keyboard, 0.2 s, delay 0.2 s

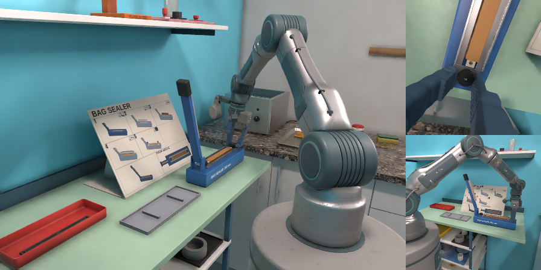R 130 437 1314, -12 99 6, -87 -13 47, 27. Base. Camera 514, 1 30 96, 100 -4 0

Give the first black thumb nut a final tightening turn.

> a3 r13 s8 q9
